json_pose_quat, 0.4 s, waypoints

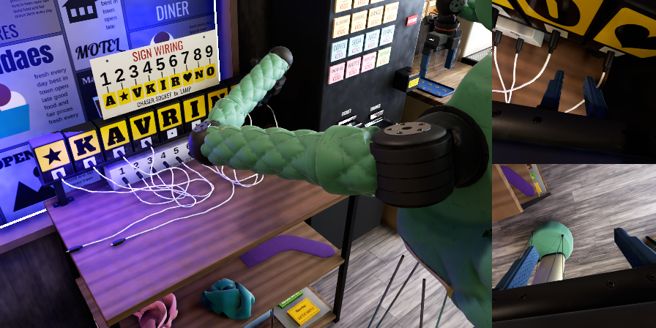R 507 -402 366, 0 0 -100, 0 -100 0, 110. L 939 -20 181, 42 8 -90, 18 -98 0, 30. Base. Camera -305 800 928, 71 -42 -57, -53 -85 -2
{"right": {"position": [0.507, -0.402, 0.366], "rotation": [0.000, 1.000, 0.000, -0.001], "gripper": 0.110}, "left": {"position": [0.939, -0.020, 0.181], "rotation": [0.020, -0.972, -0.087, -0.219], "gripper": 0.030}, "base": [0.000, 0.000, 0.000]}

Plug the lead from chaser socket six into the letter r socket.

{"right": {"position": [0.508, -0.402, 0.366], "rotation": [0.001, 1.000, 0.000, 0.000]}, "left": {"position": [0.895, 0.098, 0.173], "rotation": [0.048, -0.951, -0.223, -0.211]}}
